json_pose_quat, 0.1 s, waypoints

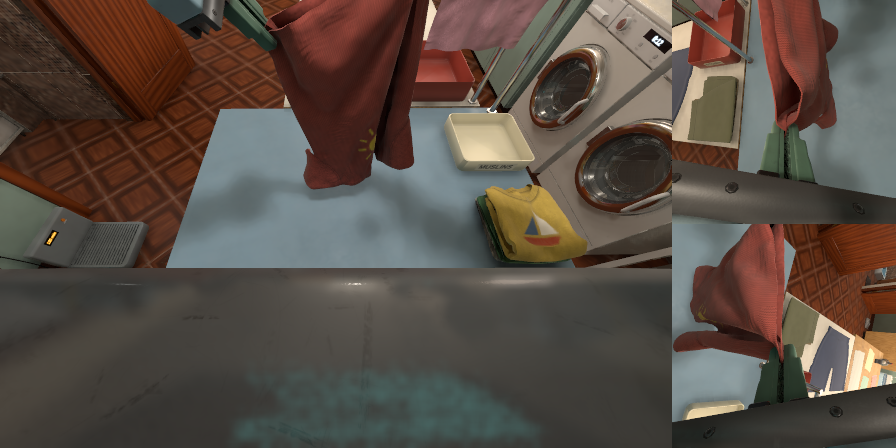R 541 -111 1246, 54 45 -71, 56 44 70, 3. L 530 94 1163, 37 -47 -80, -86 14 -49, 3. Base. Head 0 63. Camera 165 0 1317, 45 0 -89, 0 -100 0
{"right": {"position": [0.541, -0.111, 1.246], "rotation": [0.159, 0.401, 0.834, 0.343], "gripper": 0.003}, "left": {"position": [0.530, 0.094, 1.163], "rotation": [0.005, -0.572, 0.756, -0.318], "gripper": 0.003}, "base": [0.000, 0.000, 0.000], "head": [-0.001, 1.101]}

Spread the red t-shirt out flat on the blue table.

{"right": {"position": [0.556, -0.112, 1.243], "rotation": [0.195, 0.488, 0.788, 0.322], "gripper": 0.000}, "left": {"position": [0.549, 0.103, 1.185], "rotation": [0.090, -0.603, 0.731, -0.307], "gripper": 0.005}, "head": [0.003, 1.099]}
